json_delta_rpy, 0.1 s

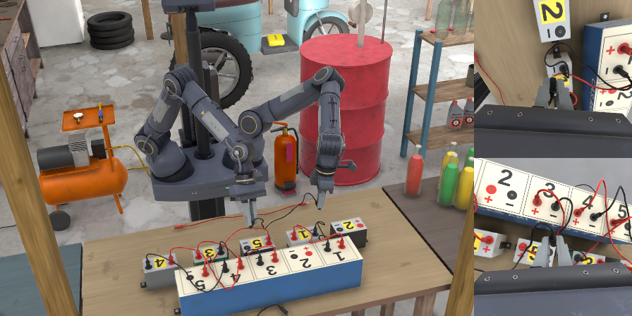R 548 60 213, 50 -3 -87, 28 -94 20, 11. L 496 311 193, 2 -12 -99, 97 -22 4, 11. Base. Camera 1856 -227 1282, -83 16 -53, 22 97 -5

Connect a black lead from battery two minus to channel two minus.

{"right": {"position": {"x": 15.8, "y": 19.1, "z": -0.7}, "rotation": {"roll": 2.1, "pitch": -2.9, "yaw": -2.0}, "grip": 0.00}, "left": {"position": {"x": 5.2, "y": 15.1, "z": -4.2}, "rotation": {"roll": -2.9, "pitch": 0.6, "yaw": 0.3}, "grip": 0.00}}
